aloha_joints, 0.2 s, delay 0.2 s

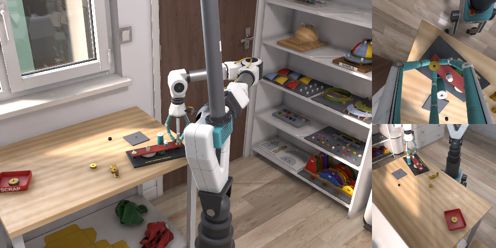R joints 59 95 -56 129 -91 85 158, 334 -361 835, 0 0 -100, 54 84 0, 23, tips 0 -18 199, 16 9 199, -15 10 199. Torso joints 255. Base. Camera -378 1152 1854, 35 -80 -49, -91 -41 1
[1.029, 1.659, -0.977, 2.257, -1.580, 1.483, 2.754, 0.13, 0.000, -0.018, 0.199, 0.016, 0.009, 0.199, -0.015, 0.010, 0.199, 0.255, 0.000, 0.000, 0.000]

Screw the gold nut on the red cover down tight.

[1.141, 1.652, -1.080, 2.254, -1.581, 1.496, 2.285, 0.15, 0.000, -0.019, 0.199, 0.017, 0.009, 0.199, -0.017, 0.010, 0.199, 0.255, 0.000, 0.000, 0.000]
